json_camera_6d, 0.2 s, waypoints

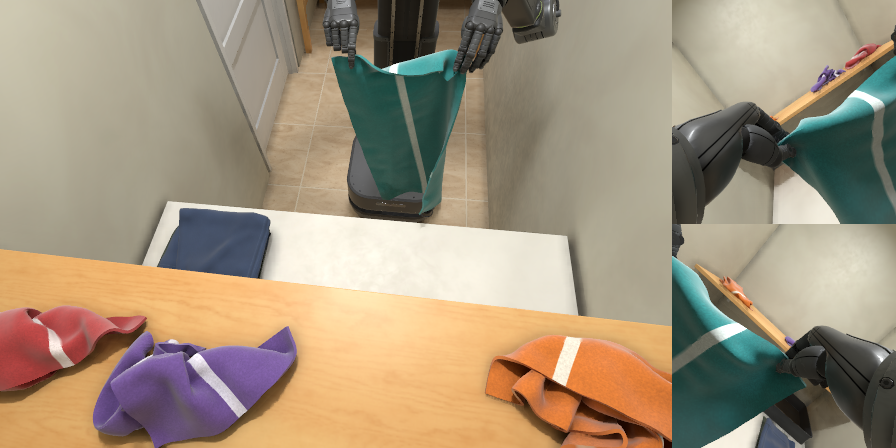R 29 -317 744, 9 88 47, -3 47 -88, 0, tips 14 46 103, 13 55 105, 5 38 53, -8 36 47, -18 35 43. L 232 -298 714, -22 83 51, 22 -47 86, 0, tips 14 -34 104, 18 -44 106, 4 -42 106, -10 -38 102, -23 -39 92. Base. Camera 977, -9 -46 -88
{"right": {"position": [0.029, -0.317, 0.744], "rotation": [0.996, -0.058, -0.071, -0.035, 0.475, -0.879], "gripper": 0.000, "thumb": [0.014, 0.046, 0.103], "index": [0.013, 0.055, 0.105], "middle": [0.005, 0.038, 0.053], "ring": [-0.008, 0.036, 0.047], "little": [-0.018, 0.035, 0.043]}, "left": {"position": [0.232, -0.298, 0.714], "rotation": [-0.950, -0.301, 0.078, 0.218, -0.466, 0.858], "gripper": 0.000, "thumb": [0.014, -0.034, 0.104], "index": [0.018, -0.044, 0.106], "middle": [0.004, -0.042, 0.106], "ring": [-0.010, -0.038, 0.102], "little": [-0.023, -0.039, 0.092]}, "base": [0.000, 0.000, 0.000]}

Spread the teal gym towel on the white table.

{"right": {"position": [0.032, -0.297, 0.787], "rotation": [0.996, -0.056, -0.067, -0.025, 0.555, -0.832], "gripper": 0.000, "thumb": [0.020, 0.081, 0.076], "index": [0.021, 0.016, 0.081], "middle": [0.005, 0.038, 0.053], "ring": [-0.009, 0.035, 0.047], "little": [-0.018, 0.035, 0.043]}, "left": {"position": [0.240, -0.279, 0.760], "rotation": [-0.960, -0.267, 0.084, 0.220, -0.534, 0.816], "gripper": 0.000, "thumb": [0.019, -0.073, 0.077], "index": [0.015, -0.017, 0.091], "middle": [0.004, -0.029, 0.098], "ring": [-0.010, -0.038, 0.102], "little": [-0.023, -0.040, 0.092]}, "base": [0.000, 0.000, 0.000]}
